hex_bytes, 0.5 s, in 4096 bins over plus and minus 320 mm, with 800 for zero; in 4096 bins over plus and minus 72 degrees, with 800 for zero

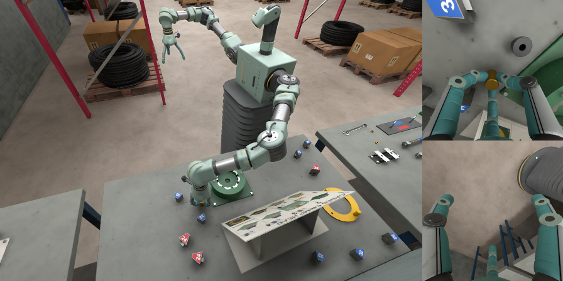R -271 549 1305, 0 100 0, 42 0 -91, 142, tips 0 -82 147, 71 41 147, -71 41 147. L -44 821 389, 1 100 1, 9 -1 100, 17, tips 0 15 146, 15 -9 146, -15 -9 146. Base. Camera 1702, 0 73 69, 100 0 0

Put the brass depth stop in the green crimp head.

8008008008008008000008008008008008008008008008007E182573D80380B832CB5800800800800800800800800800800800800
